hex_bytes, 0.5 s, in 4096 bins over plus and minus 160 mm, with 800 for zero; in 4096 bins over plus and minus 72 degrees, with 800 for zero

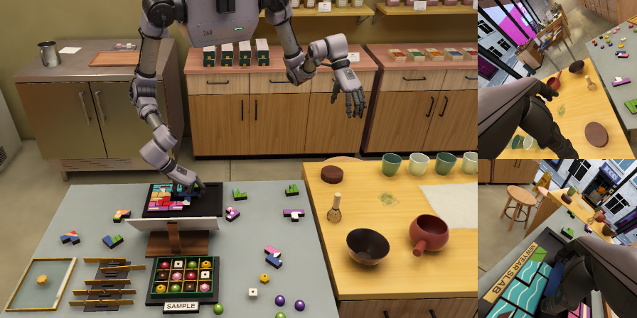R -202 928 1110, 0 100 -2, 100 0 1, 75, tips 15 1 124, 24 91 125, 5 90 125, -12 43 55, -28 41 51. L 369 642 1248, 0 100 0, -40 0 92, 96, tips 15 12 123, 26 -105 124, 5 -106 125, -16 -106 122, -40 -102 103. Base. Camera 953, -1 57 82, 100 1 0

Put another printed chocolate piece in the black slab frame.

7FE8037428008008002A87FE7F680080081D8008008298008007E984D7FE7F2833800800800800800800000800800800800800800800800800800800800800800800800800800
